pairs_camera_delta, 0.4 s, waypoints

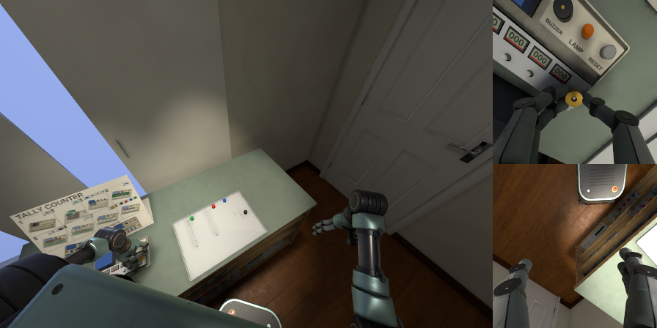R 346 275 640, 0 70 72, -97 -17 16, 126, tips 0 -75 146, 12 74 147, -12 74 147. L -479 425 746, 0 70 72, 43 -65 63, 18, tips 0 19 146, 12 -17 147, -12 -16 147. Base. Head 14 46. Camera 1664, 0 -69 -72

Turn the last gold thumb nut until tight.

R: position x=+0 y=+0 z=+0 rotation rx=+0.0 ry=+0.0 rz=+0.0 | L: position x=+0 y=+0 z=+1 rotation rx=+0.2 ry=+1.5 rz=+1.4 grip=-18 thumb thumb_x=+0 thumb_y=-18 thumb_z=-8 index index_x=+0 index_y=+13 index_z=-5 middle middle_x=+0 middle_y=+12 middle_z=-5 | base forward=+0 left=+0 turn_left=+0.0
